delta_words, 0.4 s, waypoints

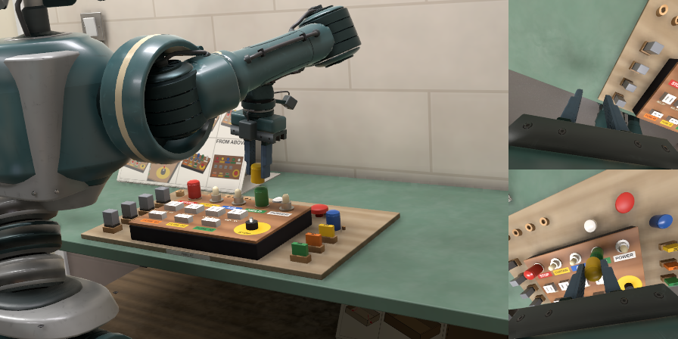R -27 398 1489, -9 99 7, 78 12 -61, 28. L -429 368 1621, 0 100 -1, 92 0 -39, 39. Base. Camera 530, -2 26 97, 100 9 0

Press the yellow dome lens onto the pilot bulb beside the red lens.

R left 78 down 10 away 53 tipaway 2 tipleft 3 close 8 L right 0 B500500500
